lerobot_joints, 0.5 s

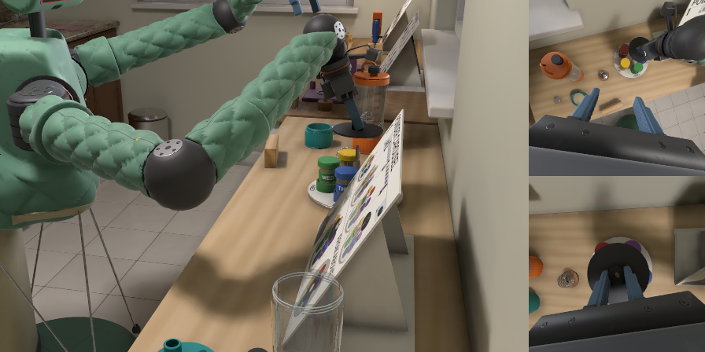R joints 93 63 -71 110 -102 97 56, 773 -396 181, 38 -8 -92, -21 -98 0, 26. L joints 105 12 -62 90 -87 99 29, 712 -170 404, 25 -33 -91, -80 -61 0, 61. Torso joints 496. Camera 307 -1674 575, 18 91 -36, 98 -20 0
{"right_j1.pos": 92.7, "right_j2.pos": 62.8, "right_j3.pos": -71.3, "right_j4.pos": 110.5, "right_j5.pos": -102.0, "right_j6.pos": 97.1, "right_j7.pos": 56.4, "right_grip.pos": 23, "left_j1.pos": 105.0, "left_j2.pos": 12.3, "left_j3.pos": -62.0, "left_j4.pos": 90.2, "left_j5.pos": -86.6, "left_j6.pos": 99.0, "left_j7.pos": 28.7, "left_grip.pos": 55, "t1.pos": 496.1}

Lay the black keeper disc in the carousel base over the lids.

{"right_j1.pos": 91.0, "right_j2.pos": 62.9, "right_j3.pos": -71.7, "right_j4.pos": 111.0, "right_j5.pos": -103.4, "right_j6.pos": 95.4, "right_j7.pos": 57.0, "right_grip.pos": 0, "left_j1.pos": 105.0, "left_j2.pos": 12.3, "left_j3.pos": -62.0, "left_j4.pos": 90.2, "left_j5.pos": -86.6, "left_j6.pos": 99.0, "left_j7.pos": 28.7, "left_grip.pos": 55, "t1.pos": 496.1}
